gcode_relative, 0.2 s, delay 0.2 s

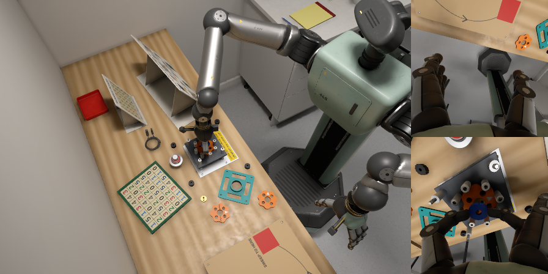R 535 -273 97, 0 0 -100, -53 -85 0, 29, tips 0 -26 129, 23 102 130, 0 21 131, -23 103 128. L 440 282 276, 0 0 -100, 0 -100 0, 126, tips 0 76 145, 23 -74 147, 0 -74 147, -23 -74 147. Base. Camera 887 263 1222, -29 -43 -86, -80 60 -4

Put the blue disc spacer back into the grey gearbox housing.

T1 G91 G1 X0.2 Y0.5 Z-6.8 A-0.7 B-0.1 C0.0 S14.6
